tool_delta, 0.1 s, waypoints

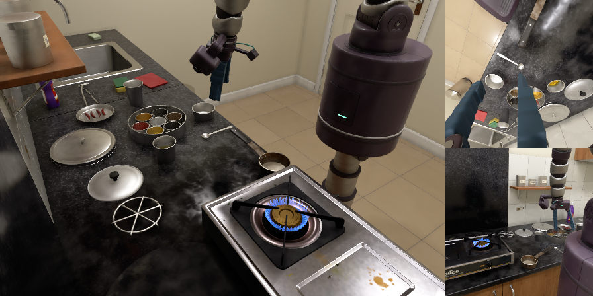R -21 460 925, -14 98 13, -25 10 -96, 88. Camera 1485, 0 59 81, 100 0 0

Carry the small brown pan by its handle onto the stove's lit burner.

R548534518507498524496
